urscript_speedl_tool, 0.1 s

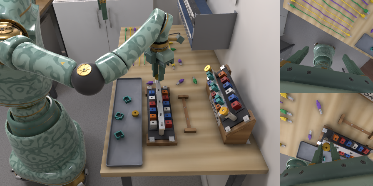R 48 524 683, 0 100 -1, 61 0 -79, 23. L -183 397 1004, 0 100 0, 27 0 -96, 110. Camera 625, -3 67 75, 100 4 0

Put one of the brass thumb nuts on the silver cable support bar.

speedl(in_tool([-0.003, 0.000, 0.020, 0.08, 0.03, 0.00]), a=5) # right
rq_move(255) # right
speedl(in_tool([0.000, 0.000, 0.000, 0.00, 0.00, 0.00]), a=5) # left
rq_move(0) # left
